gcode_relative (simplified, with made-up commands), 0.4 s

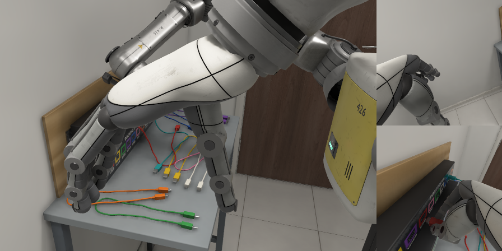R 684 -218 145, 47 -8 -88, -7 -100 5, 3, tips 16 37 134, 17 63 135, 7 49 68, -11 47 60. L 463 403 396, 0 0 -100, -100 0 0, 104, tips 9 10 133, 25 -112 135, 6 -113 135, -11 -113 131. Base. Camera 423 642 585, 6 -89 -46, -100 -9 4

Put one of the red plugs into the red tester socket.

T1 G91 G1 X2.1 Y-0.3 Z0.3 A0.0 B0.0 C0.0 S0.0
T1 M100 (thumb) -2.0 -12.1 6.0
T1 M100 (index) -2.6 12.0 5.9
T1 M100 (ring) 0.0 0.0 -1.1
